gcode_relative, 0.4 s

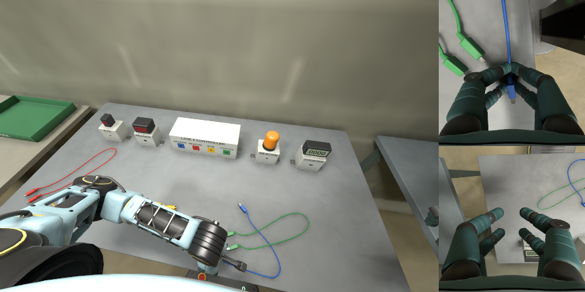R 284 -392 292, 0 0 -100, 0 100 0, 22, tips 19 -19 131, 19 19 131, -19 19 131, -19 -19 131. L 186 42 16, -1 -4 -100, -98 21 0, 0, tips 18 4 131, 19 -7 130, -19 -12 130, -19 10 130. Base. Head 12 50. Camera 127 14 637, 62 13 -77, 20 -98 0

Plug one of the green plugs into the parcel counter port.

T2 G91 G1 X0.0 Y0.0 Z0.0 A0.0 B0.0 C0.0 S29.4
T2 M100 (thumb) 0.3 33.5 12.4
T2 M100 (index) 0.0 -39.6 20.2
T2 M100 (middle) 0.0 -35.7 19.5
T2 M100 (ring) 0.0 36.9 19.5
